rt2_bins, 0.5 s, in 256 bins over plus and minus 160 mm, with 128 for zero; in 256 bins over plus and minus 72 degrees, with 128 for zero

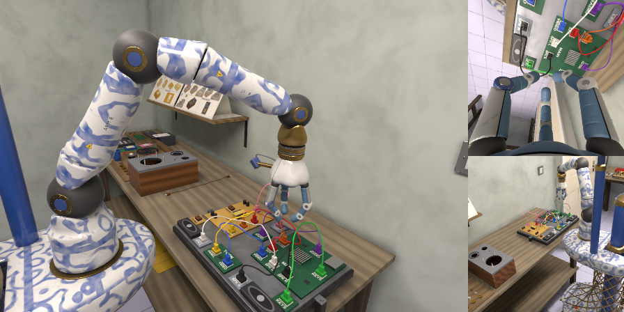R 465 -264 245, 1 0 -100, 99 -17 1, 25, tips 0 -21 147, 18 10 147, -18 10 146. Base. Camera 17 -637 588, 57 75 -33, 80 -60 2

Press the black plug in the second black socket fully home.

0 86 152 128 128 128 193 210 128 128 128 128 128 128 128 128 128 128 128 128
